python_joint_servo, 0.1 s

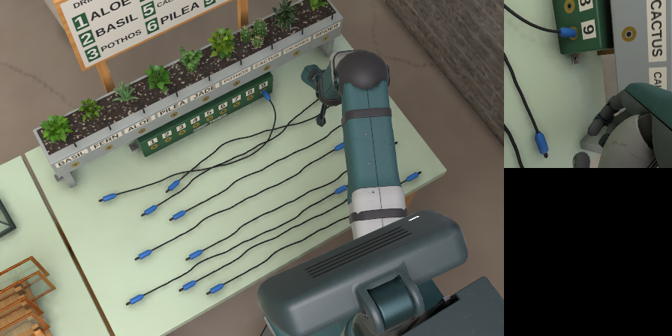R joints 25 67 92 -21 -55, 618 -286 94, 5 -57 -82, 95 27 -13, 14, tips 17 27 106, 17 68 108, 7 44 74. Torso joints 781. Base. Camera -135 363 1684, 36 -20 -91, -50 -87 -1
arm.servo_j([0.444, 1.163, 1.603, -0.372, -0.963])
arm.gripper.move(0.014)
arm.move_thumb(0.017, 0.027, 0.106)
arm.move_index(0.017, 0.068, 0.108)
arm.move_middle(0.007, 0.044, 0.074)
torso.move(0.781)
base.move(0.000, 0.000, 0.000)

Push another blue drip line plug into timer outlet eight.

arm.servo_j([0.467, 1.284, 1.481, -0.439, -0.834])
arm.move_thumb(0.017, 0.026, 0.106)
arm.move_index(0.017, 0.067, 0.108)
arm.move_middle(0.007, 0.044, 0.073)
